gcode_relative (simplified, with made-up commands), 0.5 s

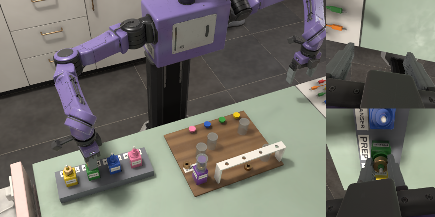R 482 -564 969, 0 -1 -100, 99 13 0, 26. L 432 339 981, 0 0 -100, 0 -100 0, 94. Base. Camera 1214 -629 1971, -62 28 -73, 41 91 0

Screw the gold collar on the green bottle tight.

T1 G91 G1 X-0.5 Y0.3 Z-0.3 A0.0 B-0.1 C-55.7 S0.0
